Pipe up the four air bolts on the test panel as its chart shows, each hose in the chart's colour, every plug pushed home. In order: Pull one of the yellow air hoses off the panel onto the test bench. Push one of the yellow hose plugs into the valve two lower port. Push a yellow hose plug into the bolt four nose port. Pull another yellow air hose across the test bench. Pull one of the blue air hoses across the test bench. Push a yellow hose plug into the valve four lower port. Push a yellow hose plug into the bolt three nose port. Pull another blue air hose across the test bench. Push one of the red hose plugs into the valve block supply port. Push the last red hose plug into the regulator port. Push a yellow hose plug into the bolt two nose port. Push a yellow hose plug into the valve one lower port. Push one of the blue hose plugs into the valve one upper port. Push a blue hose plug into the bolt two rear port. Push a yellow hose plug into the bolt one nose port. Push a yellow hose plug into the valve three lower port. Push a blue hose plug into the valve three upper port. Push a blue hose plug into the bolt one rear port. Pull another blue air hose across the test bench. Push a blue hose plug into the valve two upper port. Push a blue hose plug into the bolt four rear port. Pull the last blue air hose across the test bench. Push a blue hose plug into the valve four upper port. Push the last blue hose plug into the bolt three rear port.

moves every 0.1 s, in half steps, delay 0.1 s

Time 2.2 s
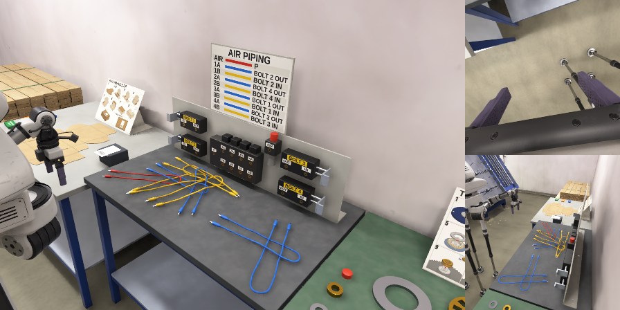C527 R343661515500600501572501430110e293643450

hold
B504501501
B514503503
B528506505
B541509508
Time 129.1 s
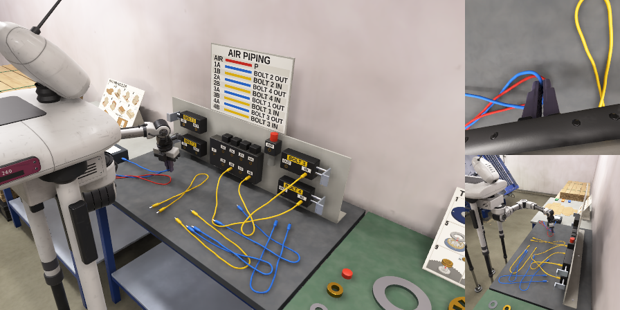C527 R433690594509598519591500458005e348633538

R498394499505508497500e494452489
R499390502505510497500e496452489
R497388500507510495500e495456488
R498388499507510495500e498456487
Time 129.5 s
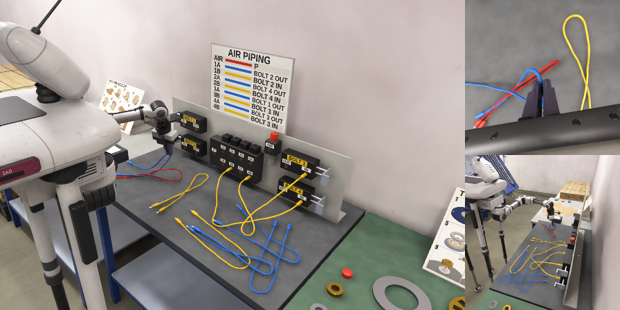C527 R432667593512597523588500452005e347623536

R494390500507514495500e498460487
R493392502507518495500e498464487
R489396504508522494500e498468487
R485398502508526494500e496476489
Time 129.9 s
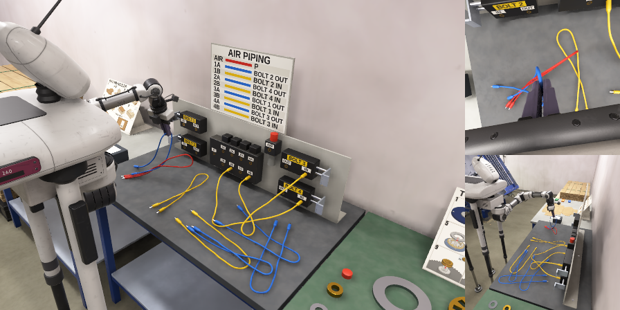C527 R431646593518595526583500444005e347617533

R483398504508528494500e498480490
R482400505508530494500e502480494
R483404504507528492500e507478495
R486412504507526492500e510478498
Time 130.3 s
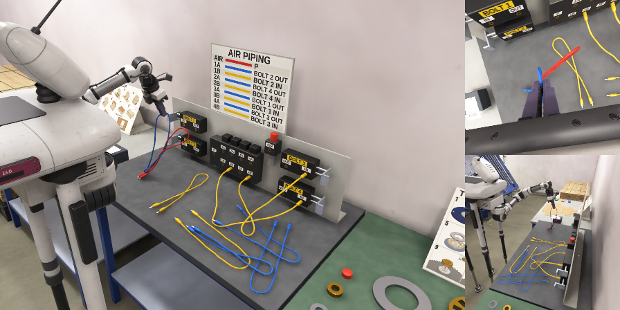C527 R428624594528592527569500428005e346612531

R489432504505520494500e510484501
R493456502503512497500e509490502
R496480502501506498500e504496501
Re500496497
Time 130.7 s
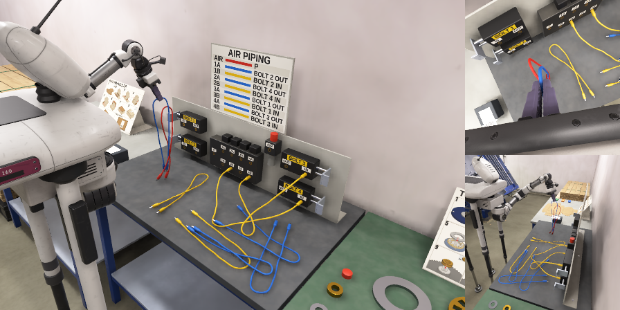C527 R425609594535590525557500418005e348608531

hold
hold
hold
hold
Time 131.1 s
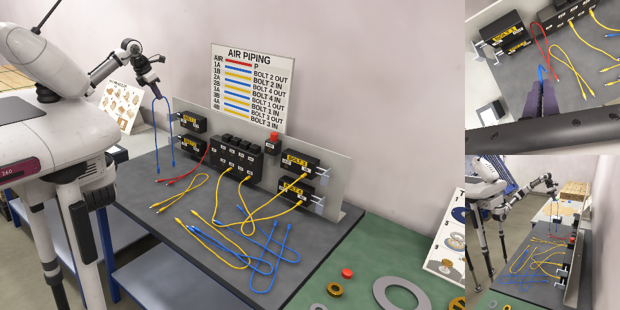C527 R425608594536590525557500418005e348608531

hold
hold
hold
hold
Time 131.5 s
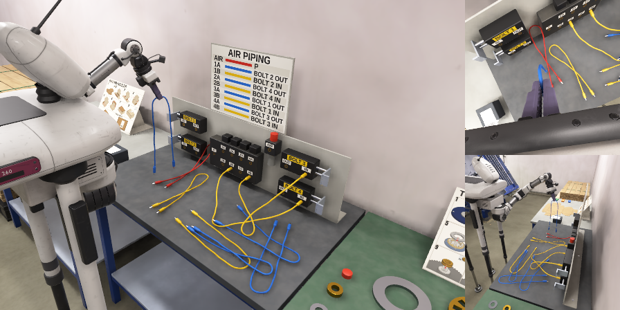C527 R425608595536590525557500418005e348608531

hold
hold
hold
hold
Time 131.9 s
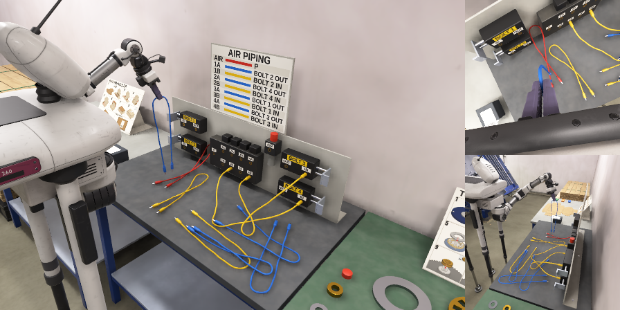C527 R425608595536590525557500418005e348608531

hold
hold
hold
hold
